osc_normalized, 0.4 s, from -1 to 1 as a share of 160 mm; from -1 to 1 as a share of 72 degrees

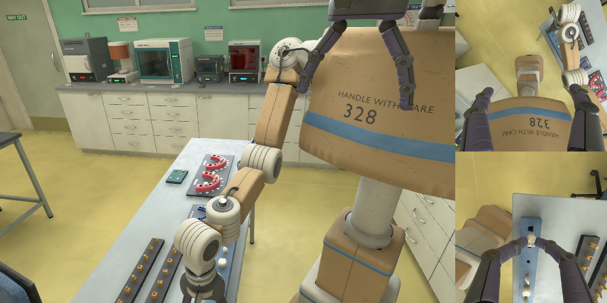R 476 -197 85, 1 0 -100, 54 -84 1, 9, tips 0 -13 145, 0 13 146. L 281 -43 575, 0 0 -100, 0 -100 0, 126, tips 0 75 146, 0 -74 147. Base. Camera 684 73 679, -66 -59 -46, -66 75 -3

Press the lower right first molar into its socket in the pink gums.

[-0.368, -0.340, 0.108, 0.000, 0.004, 0.163, 1.00, 0.000, 0.000, 0.000, 0.000, 0.000, 0.000, -0.001, -0.002, 0.000, 0.000, 0.000, 0.000, -1.00, 0.000, 0.000, 0.000, 0.000, 0.000, 0.000, 0.000, 0.000, 0.000]
